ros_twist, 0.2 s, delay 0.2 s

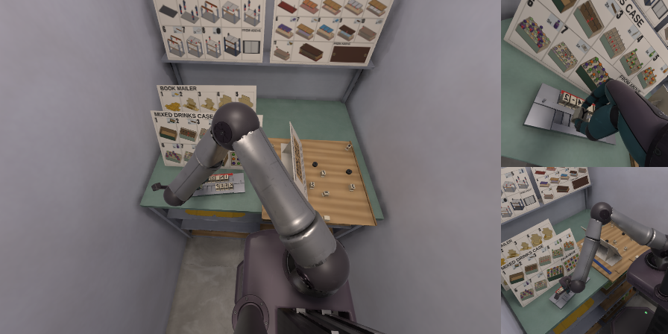R 382 411 102, 12 -4 -99, 99 -9 12, 9, tips 15 29 124, 15 63 125, 6 45 63, -10 42 56, -22 41 51. Base. Head 3 57. Camera 11 160 842, 54 2 -84, 5 -100 0

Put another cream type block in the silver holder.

twist: {linear: {x: 0.001, y: 0.005, z: -0.026}, angular: {x: 0.00, y: 0.01, z: 0.12}}
gripper: {position: 0.000}
thumb: {thumb_x: 0.000, thumb_y: 0.000, thumb_z: 0.000}
index: {index_x: 0.000, index_y: 0.000, index_z: 0.000}
middle: {middle_x: 0.000, middle_y: 0.000, middle_z: 0.000}
ring: {ring_x: 0.000, ring_y: 0.000, ring_z: 0.000}
little: {little_x: 0.000, little_y: 0.000, little_z: 0.000}
cmd_vel: {linear: {x: 0.000, y: 0.000}, angular: {z: 0.00}}
head: {pan: 0.00, tilt: 0.00}
